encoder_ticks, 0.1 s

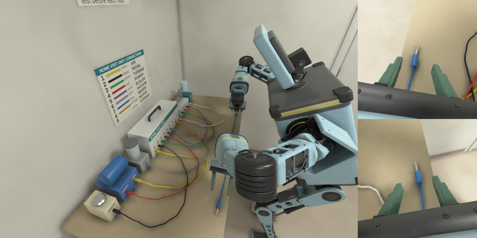R joints 136 39 -121 136 88 -106 3, 345 -295 71, 1 -64 -77, -100 -1 0, 56. L joints 147 55 -137 138 76 -104 -12, 345 391 71, 0 66 -75, 100 0 0, 56. Torso joints 401. Base. Camera 305 817 729, 35 -75 -56, -93 -37 -9
3594,2497,669,3594,3052,839,2078,56,3723,2679,491,3622,2918,866,1913,56,401,0,0,2048

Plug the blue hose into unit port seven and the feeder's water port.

3586,2516,651,3597,3021,844,2067,24,3713,2694,476,3621,2884,873,1902,24,401,0,0,2048
